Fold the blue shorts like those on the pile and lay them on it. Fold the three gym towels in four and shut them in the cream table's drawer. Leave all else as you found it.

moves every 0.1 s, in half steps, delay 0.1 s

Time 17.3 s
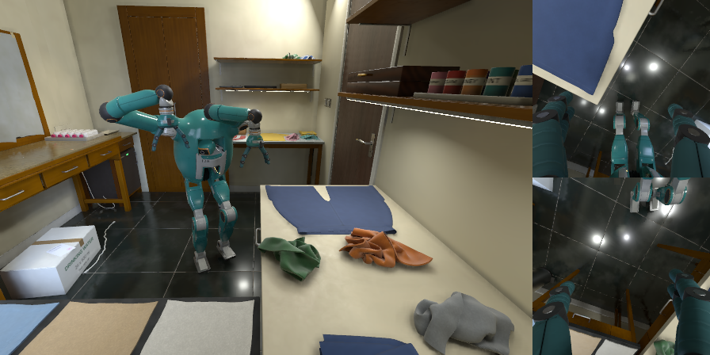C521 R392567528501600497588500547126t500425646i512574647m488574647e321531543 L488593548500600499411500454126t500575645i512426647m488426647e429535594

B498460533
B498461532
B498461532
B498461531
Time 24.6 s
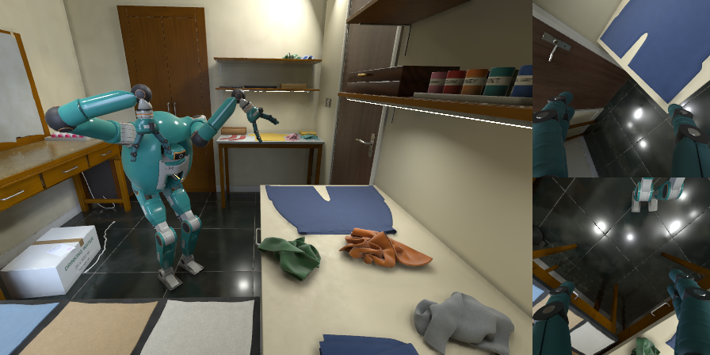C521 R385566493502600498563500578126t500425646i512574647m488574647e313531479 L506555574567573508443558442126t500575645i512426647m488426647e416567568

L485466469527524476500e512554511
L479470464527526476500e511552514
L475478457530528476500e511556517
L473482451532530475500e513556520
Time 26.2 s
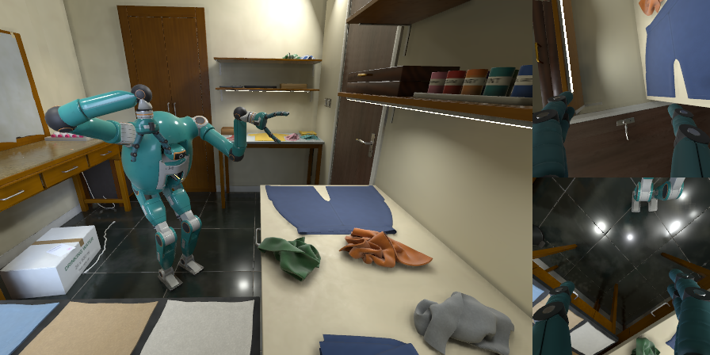C521 R385567493502600498563500578126t500425646i512574647m488574647e313531479 L524549559591525468480596517126t500575645i512426647m488426647e459599611

L523522525509520504500e541486595
L516524525510518505500e534480590
L510528527512518507500e527478587
L507530529511516510500e522476586
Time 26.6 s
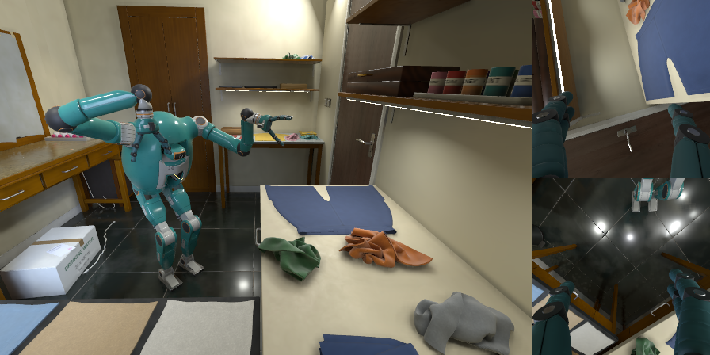C521 R385567493502600498563500578126t500425646i512574647m488574647e313531479 L528554564585530457481594528126t500575645i512426647m488426647e468596631

L502532529512514511500e517472582
L499532532510514512500e513470577
L496532531511512514500e509470573
L494532532511510514500e505468568
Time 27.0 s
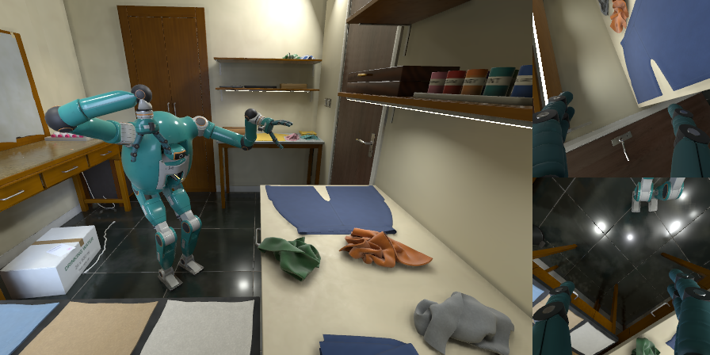C521 R385567493502600498563500578126t500425646i512574647m488574647e313531479 L528561570578540452477590538126t500575645i512426647m488426647e472591649

L492528531510510515500e502466563
L491530530510508515500e499470555
L491524530509506513500e499468550
L489524531509504513500e497470547
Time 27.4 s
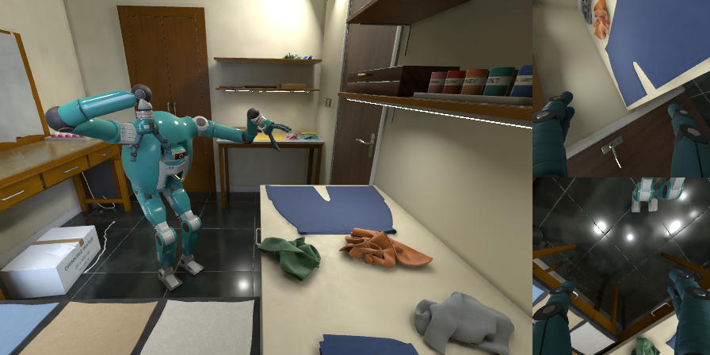C521 R385567493502600498563500578126t500425646i512574647m488574647e313531479 L526568577570552450471584546126t500575645i512426647m488426647e473584663

L489522528509504513500e495472541
L489518524506504513500e494472535
L489518524505502511500e493478533
L490516521506502510500e494478528
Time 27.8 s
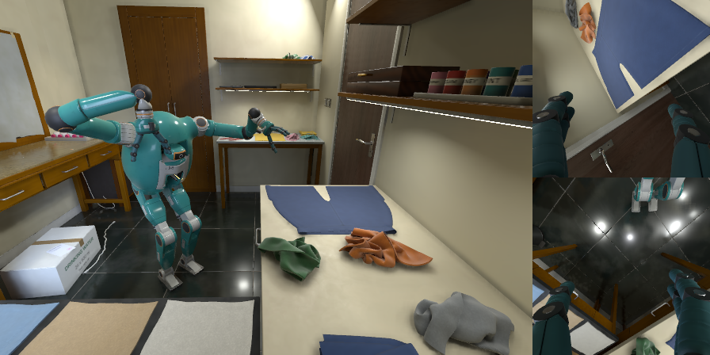C521 R385567493502600498563500578126t500425646i512574647m488574647e313531479 L524572582563560451465578551126t500575645i512426647m488426647e472577672

L492514517505502508500e495480522
L493508514503500508500e496482517
L493508512502500506500e497488514
L495504508502502503500e498492508
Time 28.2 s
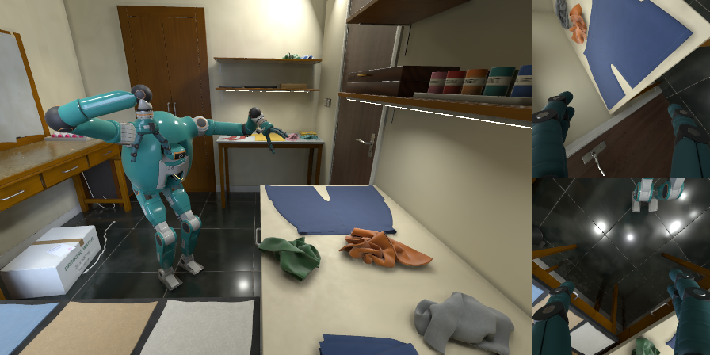C521 R385567493502600498563500578126t500425646i512574647m488574647e313531479 L522575586559566453460574554126t500575645i512426647m488426647e471573677

L498502504e499494506
L499502503501500502500
hold
L500500500
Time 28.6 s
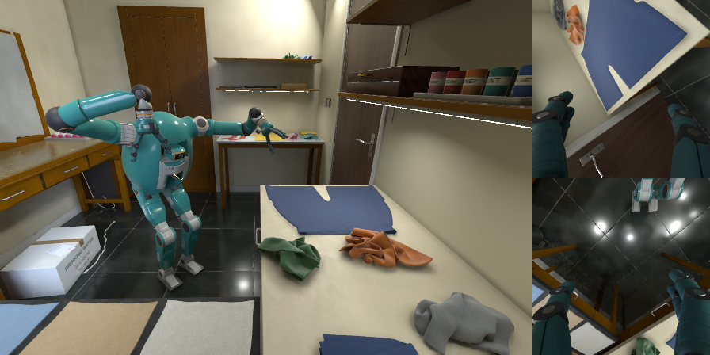C521 R385567493502600498563500578126t500425646i512574647m488574647e314531479 L521576587558567453460573555126t500575645i512426647m488426647e470572679

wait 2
L499500498
L493500493504506500500
L481500486509512499500e505488492
L472502478516520499500e507480488
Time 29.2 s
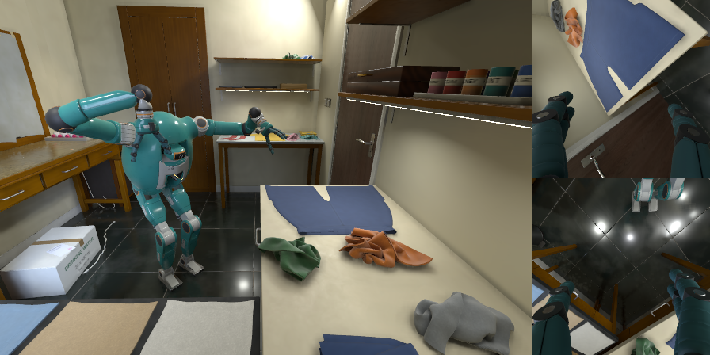C521 R385567493502600498563500578126t500425646i512574647m488574647e314531479 L520576586557568453461572558126t500575645i512426647m488426647e471572678

L462504474522528498500e507472486
L454504472525534498500e507466486
L446508475529538498500e508464483
L441508478534544497500e507456481
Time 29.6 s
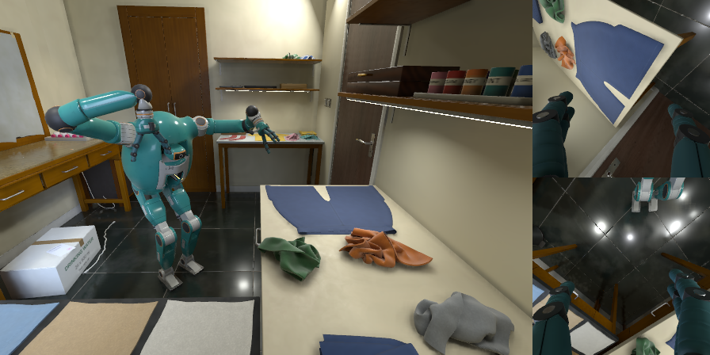C521 R385567493502600498563500578126t500425646i512574647m488574647e313531479 L511577580548575454477561576126t500575645i512426647m488426647e472566675

L438506485537548498500e505450482
L439506494538548500500e504448483
L440510503538548500500e500448486
L444506512536548501500e498450489
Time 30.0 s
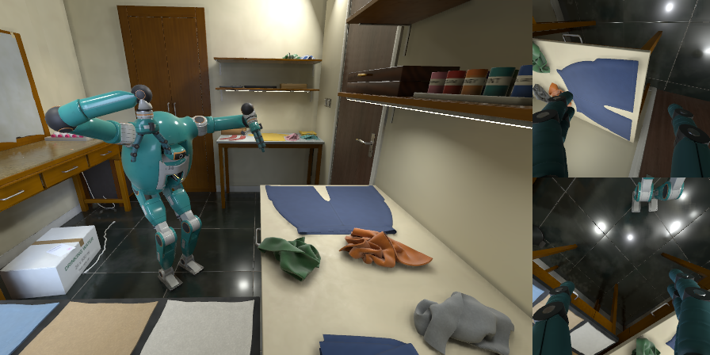C521 R384567493502600498563500578126t500425646i512574647m488574647e314531479 L497579578535585462509537592126t500575645i512426647m488426647e473556671

L446506520535546503500e497452495
Re500500500 L450506525534542505500e492454495
L454498529529540505500e490454499
L460502530526536507500e490464504
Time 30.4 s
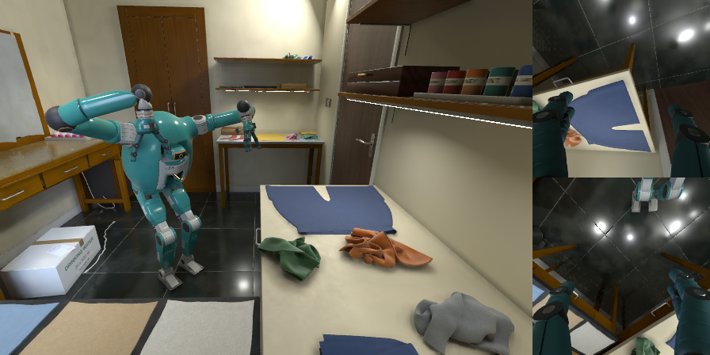C521 R385567493502600498563500578126t500425646i512574647m488574647e313531479 L485581583524594476541513590126t500575645i512426647m488426647e472545670

L468500528521530508500e491468501
L473498524519524507500e493474500
L480498520515518505500e494480502
L486498516509512504500e495486503
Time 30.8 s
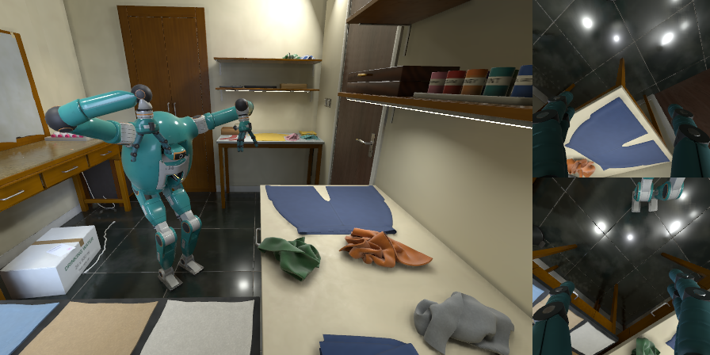C521 R385567493502600498563500578126t500425646i512574647m488574647e313531479 L478581589516598487559501581126t500575645i512426647m488426647e470538671

L492500510505506504500
hold
hold
hold
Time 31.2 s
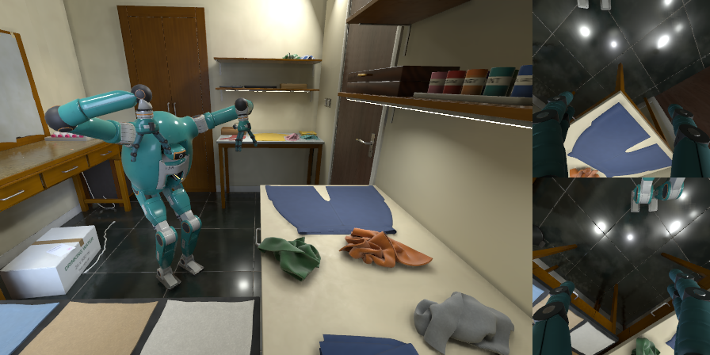C521 R385567493502600498563500578126t500425646i512574647m488574647e313531479 L476581591514598489562500578126t500575645i512426647m488426647e470536671

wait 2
B503498502
B507494507
B512490511
B517487515
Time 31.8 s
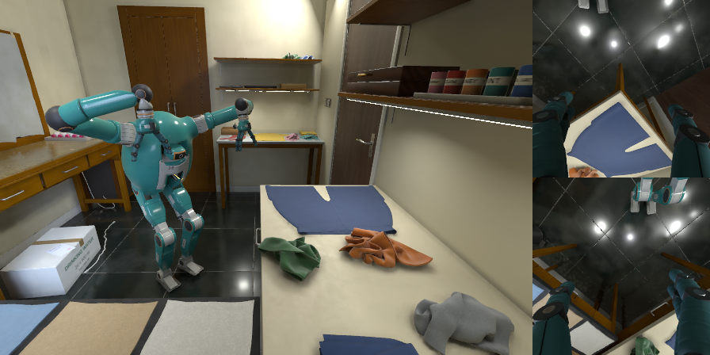C521 R385566493502600498562500578126t500425646i512574647m488574647e315531477 L477581591514598489562500578126t500575645i512426647m488426647e470536671

B522484519
B527480524
B531477528
B534474530
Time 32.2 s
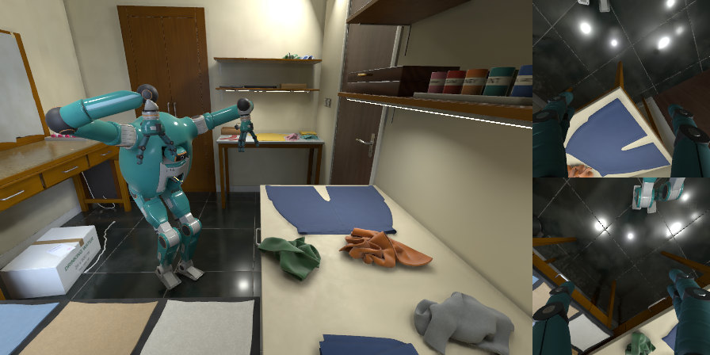C521 R396566484502600498557500582126t500425646i512574647m488574647e326531465 L481581587514598490557500582126t500575645i512426647m488426647e469536667

L501500497 B538472533
B541470536
B543468539
B546467541
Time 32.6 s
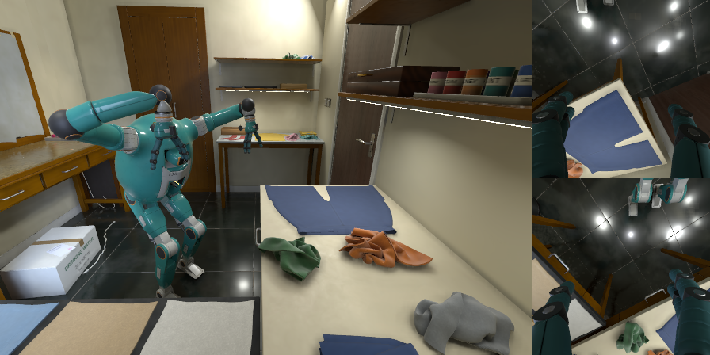C521 R414567470503600498549500587126t500425646i512574647m488574647e346531444 L488581581515598491549500587126t500575645i512426647m488426647e469536659

B548465542
B549464543
B550464544
B550464545
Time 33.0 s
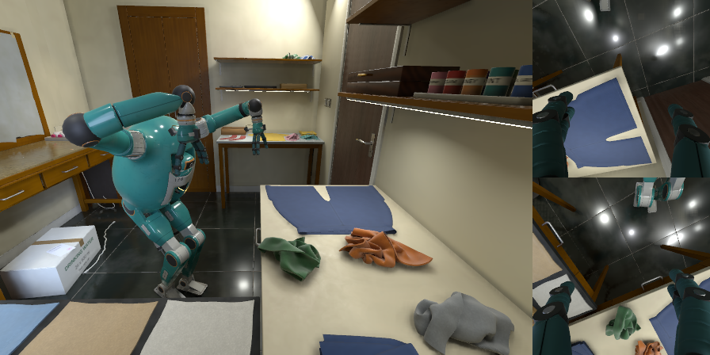C521 R439567455503600499537500593126t500425646i512574647m488574647e375531421 L499581575516598493537500593126t500575645i512426647m488426647e469536650

B549464544
B549465543
B548465542
B546466541
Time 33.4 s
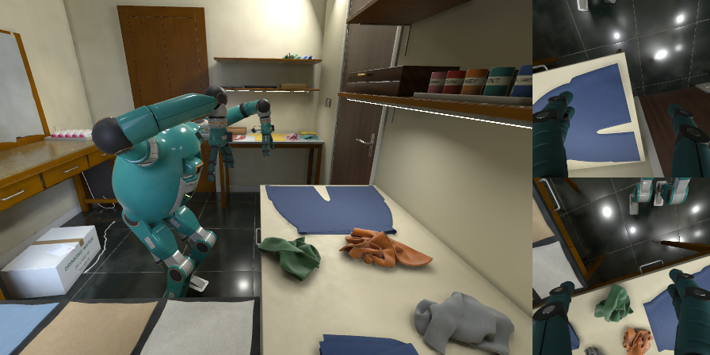C521 R467567444503600499524500597126t500425646i512574647m488574647e408531401 L510580571517598496524500597126t500575645i512426647m488426647e471536641

B544468539
B541470537
B538472534
B534474531
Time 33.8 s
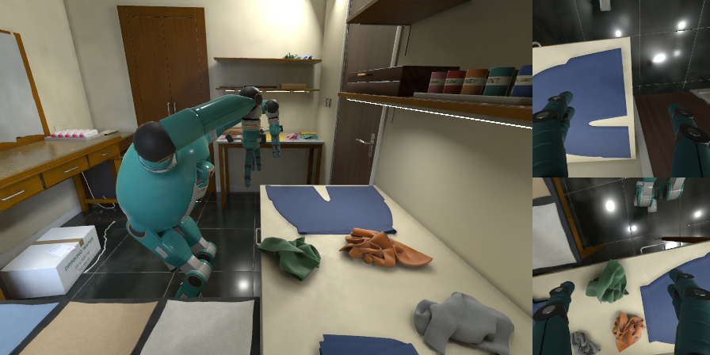C521 R494567436503600500513500599126t500425646i512574647m488574647e440531388 L521581568517598498512500599126t500575645i512426647m488426647e473536633

B531477527
B527480523
B522484519
B517487516
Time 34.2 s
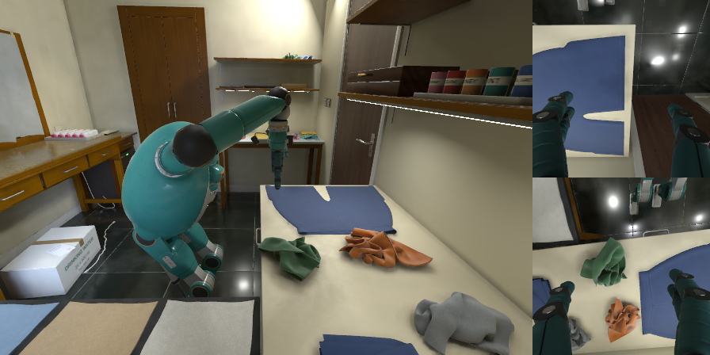C521 R513567433503600500504500600126t500425646i512574647m488574647e464531380 L529581566517598499504500600126t500575645i512426647m488426647e476536627

B512490512
B507494507
hold
hold
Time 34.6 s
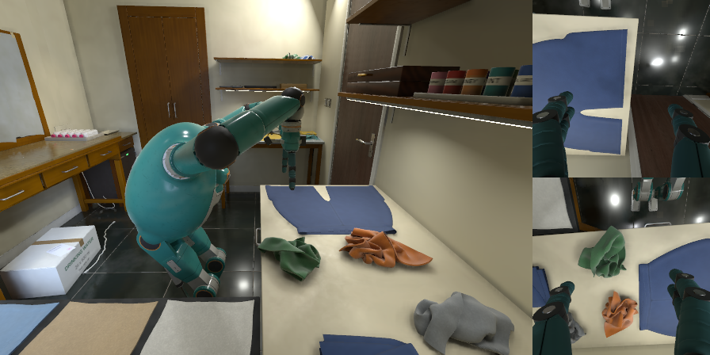C521 R521567432503600500500500600126t500425646i512574647m488574647e474531377 L532581566517599500500500600126t500575645i512426647m488426647e477536625

hold
hold
hold
hold
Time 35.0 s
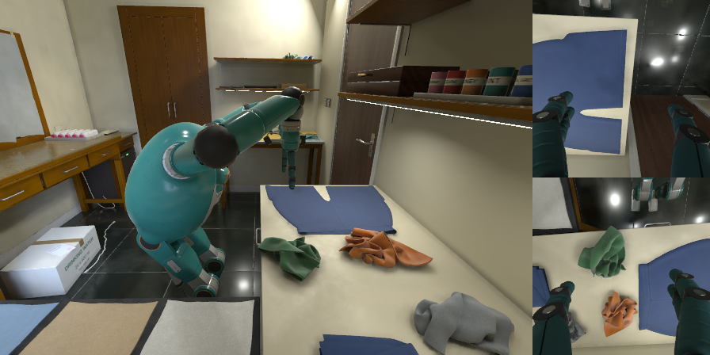C521 R521567433503600500500500600126t500425646i512574647m488574647e474531378 L532581566517598500500500600126t500575645i512426647m488426647e477536625

hold
R508504467498512500500
R515508431498526498500
R519512417498532498500
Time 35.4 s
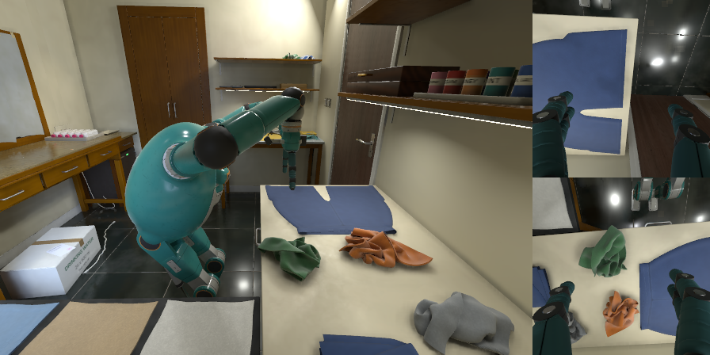C521 R522567430503600499504501600126t500425646i512574647m488574647e473531377 L532581566517598500500500600126t500575645i512426647m488426647e477536625

R518510419496532498500
R518510421494530497500
R518510421496530498500
R518510419496530498500
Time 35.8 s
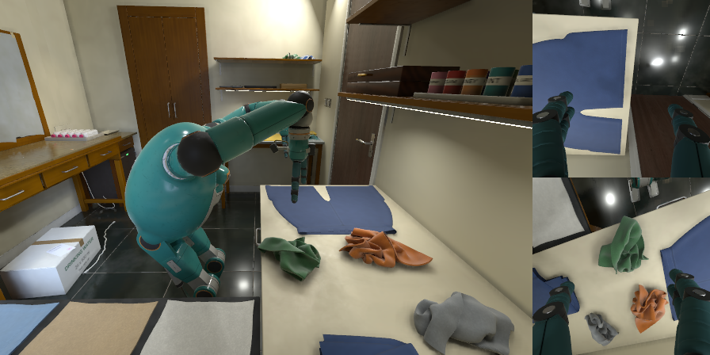C521 R526569412504600496527502596126t500425646i512574647m488574647e465534372 L532581566517598500500500600126t500575645i512426647m488426647e477536625

R518510419496530496500
R518510419496532496500
R518510421494532497500
R518510421494530497500
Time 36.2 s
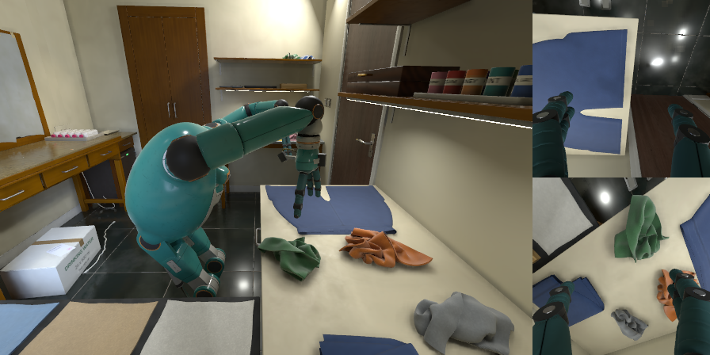C521 R529571394505600494549503587126t500425646i512574647m488574647e461535370 L532581566517598500500500600126t500575645i512426647m488426647e477536625

R518510421496530498500
R518510419496530498500
R518510421496530498500
R518510421494530497500
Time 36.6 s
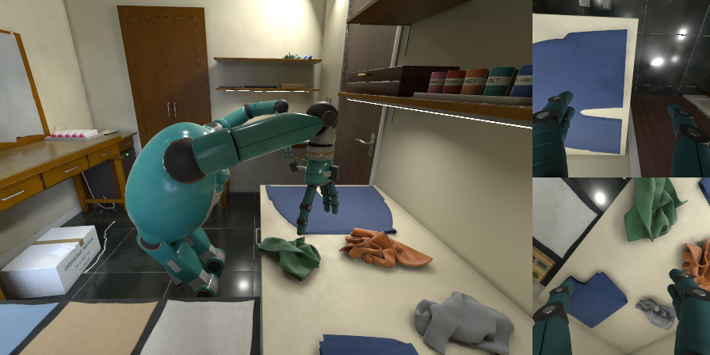C521 R533574377504599490568504573126t500425646i512574647m488574647e460536369 L532581566517598500500500600126t500575645i512426647m488426647e477536625

R518510425494528497500e510496505
R511506453496518498500e508498503
R504500484
hold
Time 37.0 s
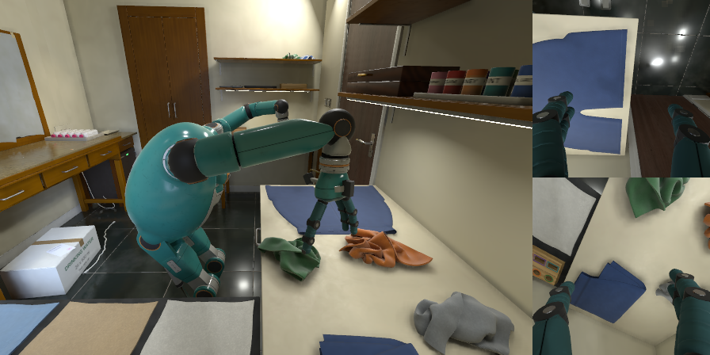C521 R537575362503599487581505559126t500425646i512574647m488574647e462537370 L532581566517598500500500600126t500575645i512426647m488426647e477536625

hold
hold
hold
R502504522502484500500t500508500i500492500m500492500 L496504500500508502500t500492500i500509500m500509500
